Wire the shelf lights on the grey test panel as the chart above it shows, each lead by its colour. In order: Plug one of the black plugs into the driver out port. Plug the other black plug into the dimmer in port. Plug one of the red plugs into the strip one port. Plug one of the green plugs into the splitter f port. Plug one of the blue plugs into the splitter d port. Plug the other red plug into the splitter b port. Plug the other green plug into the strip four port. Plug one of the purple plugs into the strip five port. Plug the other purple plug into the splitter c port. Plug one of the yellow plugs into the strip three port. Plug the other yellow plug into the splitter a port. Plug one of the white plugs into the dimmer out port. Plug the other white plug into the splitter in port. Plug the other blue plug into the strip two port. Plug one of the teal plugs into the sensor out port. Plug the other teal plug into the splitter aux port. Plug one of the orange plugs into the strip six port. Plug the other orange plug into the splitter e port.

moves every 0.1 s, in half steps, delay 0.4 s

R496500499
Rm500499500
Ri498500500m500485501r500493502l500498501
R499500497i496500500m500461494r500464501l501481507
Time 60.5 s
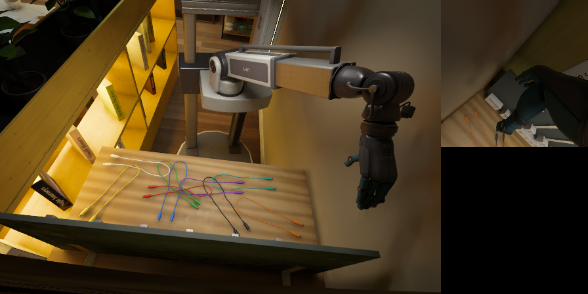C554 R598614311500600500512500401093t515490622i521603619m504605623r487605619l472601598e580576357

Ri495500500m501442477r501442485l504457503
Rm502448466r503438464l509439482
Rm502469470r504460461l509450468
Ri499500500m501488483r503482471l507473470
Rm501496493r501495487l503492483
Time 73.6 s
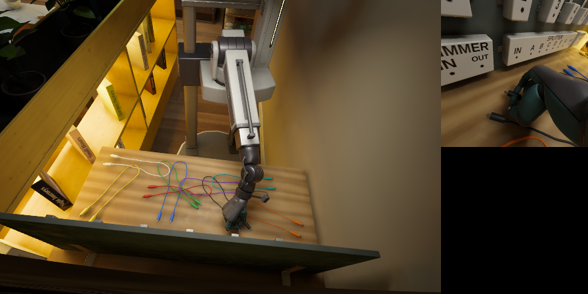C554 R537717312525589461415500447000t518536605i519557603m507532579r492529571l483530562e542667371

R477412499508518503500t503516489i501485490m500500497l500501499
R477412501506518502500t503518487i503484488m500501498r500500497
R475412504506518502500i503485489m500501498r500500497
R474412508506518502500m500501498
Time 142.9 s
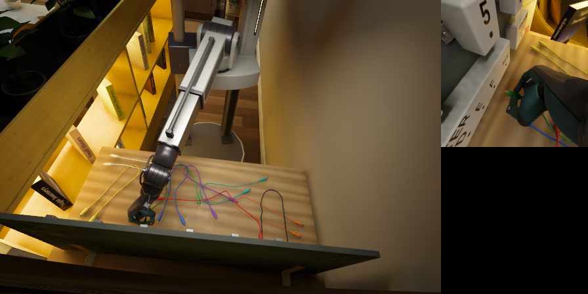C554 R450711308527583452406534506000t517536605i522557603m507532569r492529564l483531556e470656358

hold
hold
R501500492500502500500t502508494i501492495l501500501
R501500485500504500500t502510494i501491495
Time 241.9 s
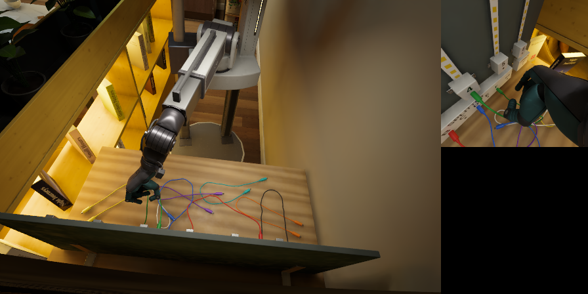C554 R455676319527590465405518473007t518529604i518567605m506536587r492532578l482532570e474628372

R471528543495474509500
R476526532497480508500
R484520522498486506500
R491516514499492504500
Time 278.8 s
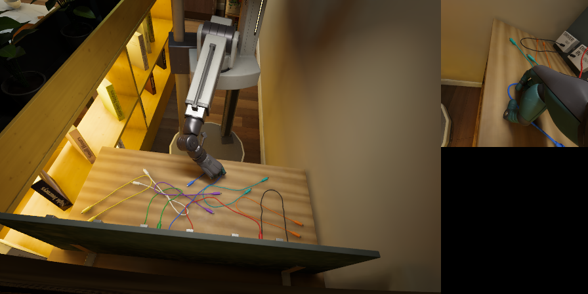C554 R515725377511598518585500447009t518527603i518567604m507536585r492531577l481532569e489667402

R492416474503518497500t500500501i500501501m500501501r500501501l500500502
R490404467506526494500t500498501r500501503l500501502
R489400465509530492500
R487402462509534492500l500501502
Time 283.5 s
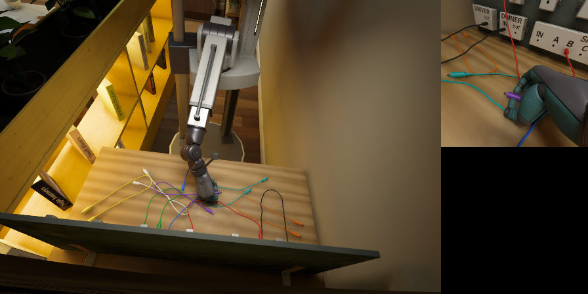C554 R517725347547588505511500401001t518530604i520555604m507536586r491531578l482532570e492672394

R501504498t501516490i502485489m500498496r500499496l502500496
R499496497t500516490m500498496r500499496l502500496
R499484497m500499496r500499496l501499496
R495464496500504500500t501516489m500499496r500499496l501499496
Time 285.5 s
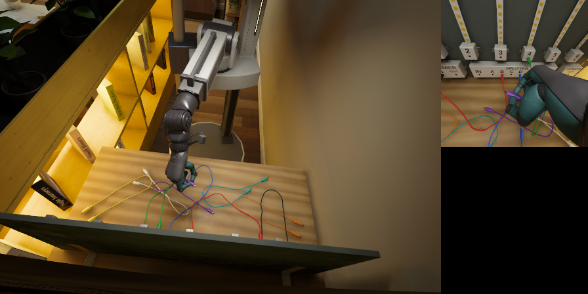C554 R489676335545588484448512416000t519535605i519555603m507532571r492528565l483531557e484631393

R429504467504548493500
R431514468506548494500
R432524469506546494500
R434532469504546493500
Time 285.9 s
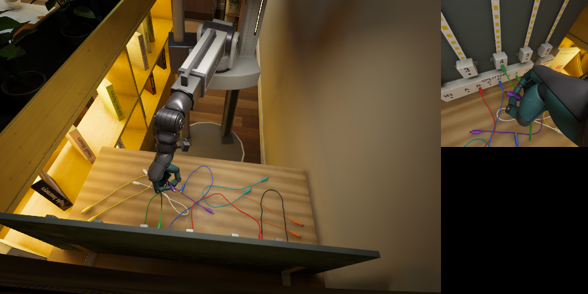C554 R473672328541587473423518439000t519535605i519555603m507532571r492528565l483531557e480626386

R435536468502546494500
R439540467502542494500
R446538465502536494500
R460530463499528496500
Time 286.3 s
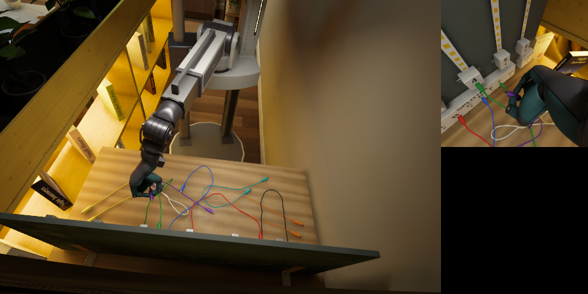C554 R458675321535586463408525471000t519535605i519555603m507532571r492528565l483531557e473626376

R472522463501520498500
R484512471501512498500
R494504481
R499500489
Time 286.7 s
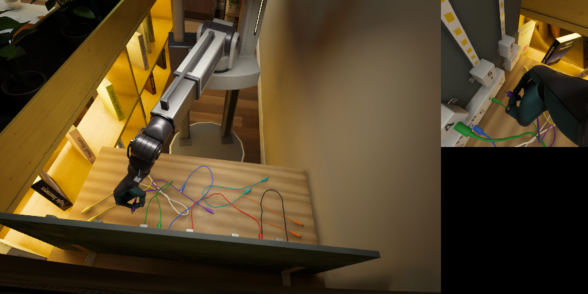C554 R445683313527585454405530500000t519535605i519555603m507532571r492528565l483531557e467632365

hold
hold
R500500500
hold
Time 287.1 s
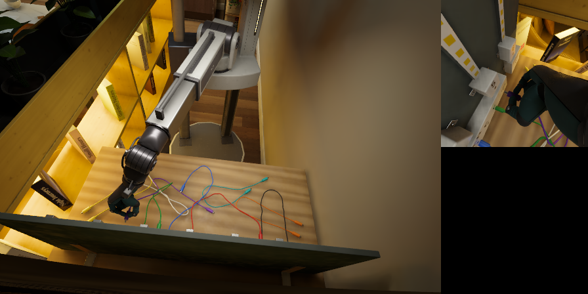C554 R441685308525585453405531507000t519535605i519555603m507532571r492528565l483531557e464635357

R499500497t501518486i504482485r500501498
R499500491t502521484i505480483m500501499
R496500486i505479482
R497500484497498501500t502521483r500500498
R497502484
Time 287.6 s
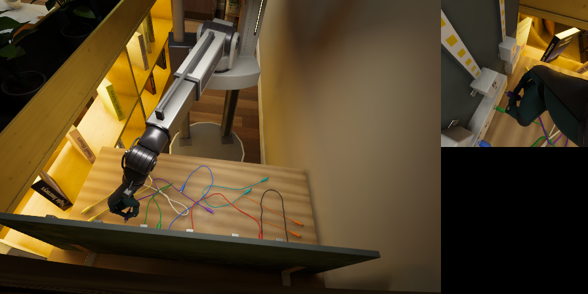C554 R442685308525584452405531507000t519535605i519555603m507532571r492528565l483531557e464635357

R499502485500500500500
R499500485
R499500485
R500500487
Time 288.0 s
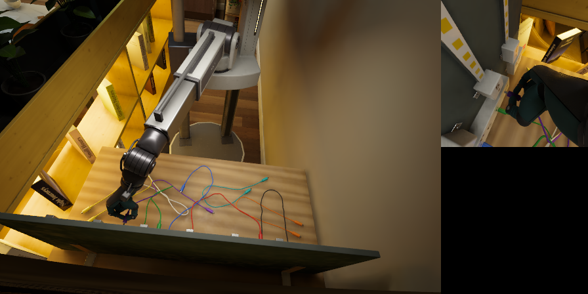C554 R441685305524584452405531506000t519536606i519555603m507533570r492529564l483531557e463635355

hold
R501502490
R501502490
hold
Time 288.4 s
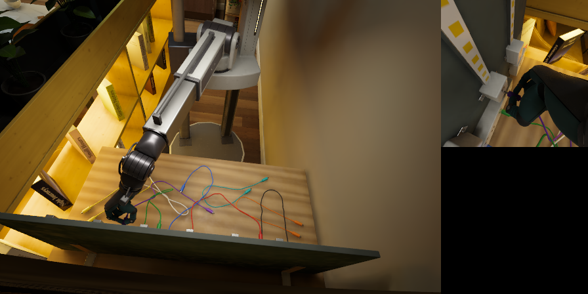C554 R440685303524584452405531506000t518536605i519555604m507533570r492529564l483531557e463635352

hold
hold
hold
hold
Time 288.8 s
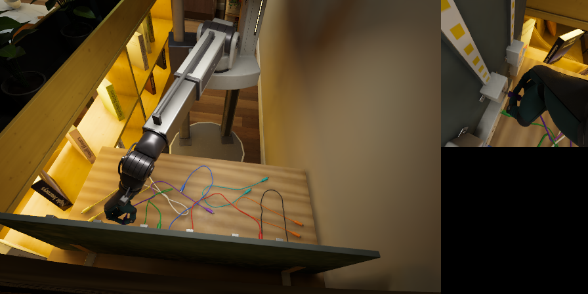C554 R440685302524584452405531506000t518536605i519555604m507533570r492529564l483531557e463635352

R502502501
R502502511
R502502520
R502500526
R502500526
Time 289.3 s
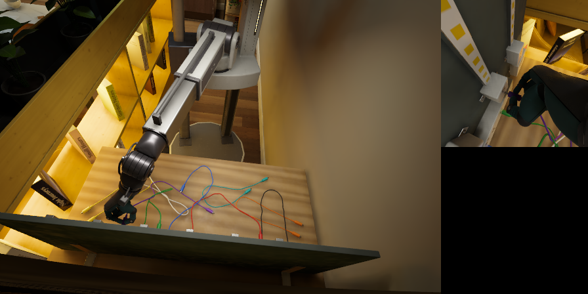C554 R440685302524584452405531506000t517536605i519555604m507533570r492529564l483531557e463635352

R502500524
R502500513
hold
hold
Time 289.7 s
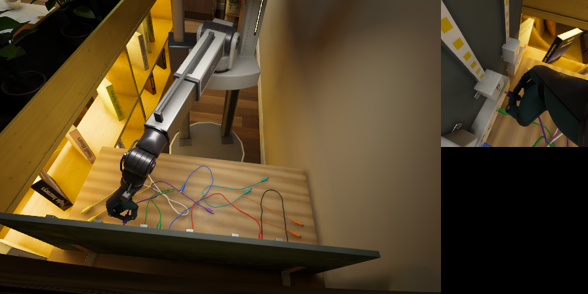C554 R441685306524584452405531506000t519536606i519555604m507533570r492529564l483531557e463635356

R499502491503496499500
R498502482504494499500
R496502480
R496502480502496501500
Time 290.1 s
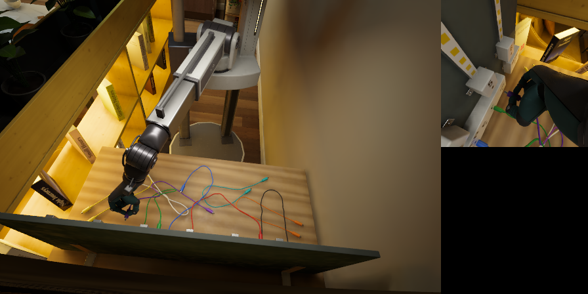C554 R441685310524584452405531506000t519536606i519555604m507533570r492529564l483531557e464635359

R498502482
R499500485
R501500485
R500500487
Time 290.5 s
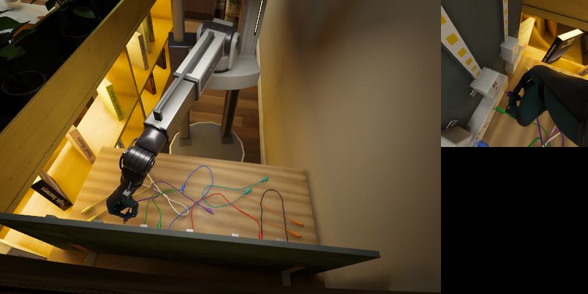C554 R441686307526585454405531504000t519536606i519555604m507533570r492529564l483531557e463635356

R499500491
hold
hold
hold
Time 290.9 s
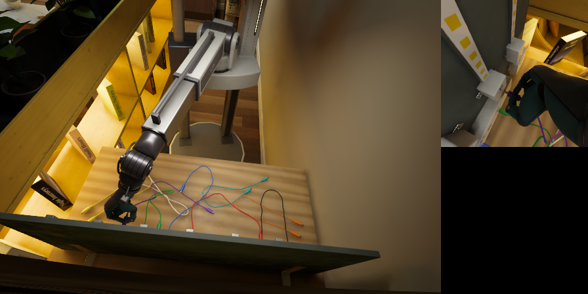C554 R440686303527585455405531503000t519536606i519555604m507533570r492529564l483531557e462635352

hold
R501498492
R502498488t503525479i506476476
R503500486t504525478i507475475
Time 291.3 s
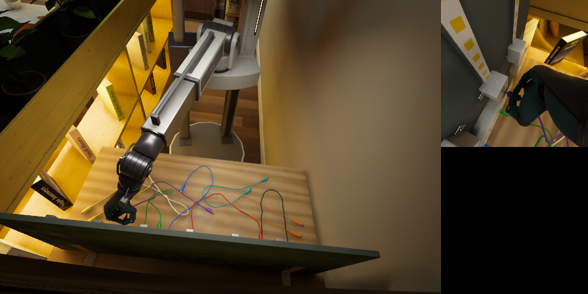C554 R440686303526585455405531503000t519536606i519555604m507533570r492529564l483531557e462635352

R504502482
R503502480
R503504478
R502504475
R502504475
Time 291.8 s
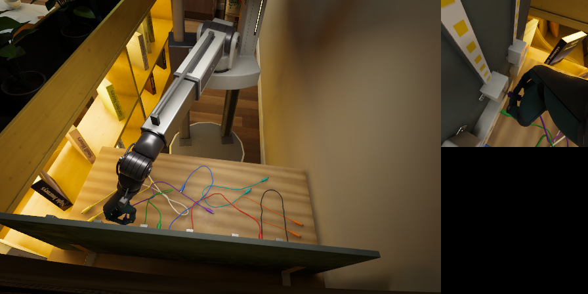C554 R440685302526585455405531503000t517536606i519556604m507533570r492529564l483531557e462635351

hold
Rt504525478
R503502492
R502502501
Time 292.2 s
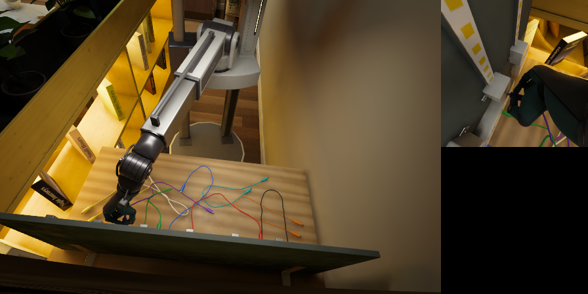C554 R440685301526585455405531503000t517537605i519556604m507533570r492529564l483531557e462635349

R502500507t504526476
R499500508t503525478i506475477l501500500
Rt502521482i505478481m500499499r500500498l501500499
Rt501517486i504481485m500499498r500499497l500500498
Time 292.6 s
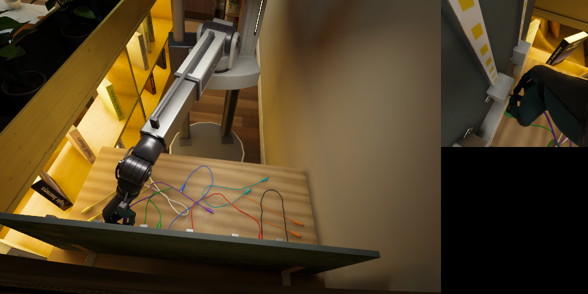C554 R440685299526585455405531503000t518536606i519556604m507533570r492529564l483531557e462635348

Rt501513489i503485489
Rr499500499l500500501
R502498501m500500501
R501500509
